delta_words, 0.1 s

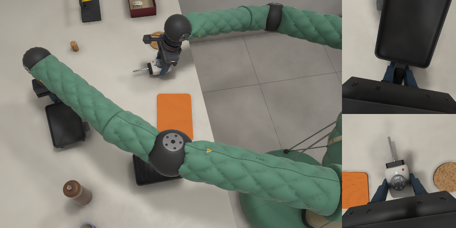R 0 977 629, -25 97 -7, -25 0 97, 54. L -359 989 480, 5 99 -13, -94 0 -35, 22. Camera 1017, 4 92 40, 100 -4 0

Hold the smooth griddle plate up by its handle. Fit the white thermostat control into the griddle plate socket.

R right 12 up 25 near 3 ccw 3 close 10 L right 16 up 17 tipnear 6 tipright 2 close 22
